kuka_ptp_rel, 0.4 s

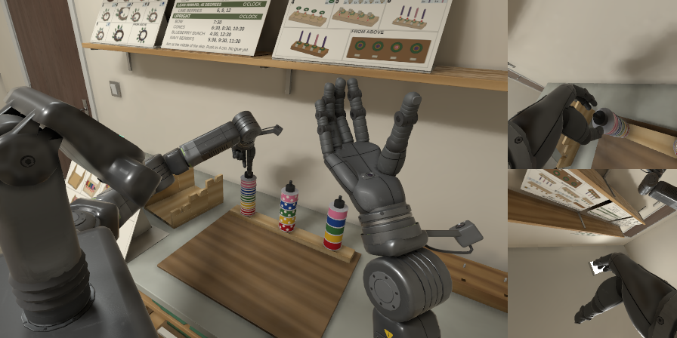R joints 53 14 -13 125 -95 21 -13, 368 -95 620, -7 7 99, 33 94 -5, 96, tips 15 -12 123, 21 106 124, 4 106 125, -13 107 122, -28 104 102. L joints 83 49 -57 69 36 -98 69, 594 498 226, 5 1 -100, -44 -90 -3, 42, tips 15 -18 124, 24 -75 126, 6 -75 125, -10 -41 59, -22 -41 54. Torso joints 302. Base. Camera 39 -307 692, 53 73 -43, 82 -58 2

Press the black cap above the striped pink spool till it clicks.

R: PTP_REL {A1 0.03, A2 -0.04, A3 -0.06, A4 -0.02, A5 -0.10, A6 0.00, A7 0.05}
L: PTP_REL {A1 -0.04, A2 1.12, A3 1.16, A4 6.30, A5 0.69, A6 -5.04, A7 2.25}
L: GRIP(45.0)
L: SET_ring({ring_x 0.1, ring_y 0.3, ring_z 3.2})
L: SET_little({little_x -0.2, little_y 0.4, little_z 2.6})
